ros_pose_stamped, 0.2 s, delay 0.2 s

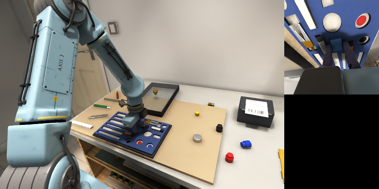R 450 42 45, 0 0 -100, -100 -2 0, 28. Base. Camera 16 -303 499, 72 50 -48, 51 -85 -12
pose: {position: {x: 0.4504, y: 0.0422, z: 0.0455}, orientation: {x: 0.713, y: -0.701, z: -0.001, w: 0.001}}
gripper: {position: 0.0278}
base: {forward: 0.0000, left: 0.0000, turn_left: 0.000}

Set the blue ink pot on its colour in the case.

pose: {position: {x: 0.4624, y: -0.0033, z: 0.0794}, orientation: {x: 0.736, y: -0.676, z: 0.038, w: 0.011}}
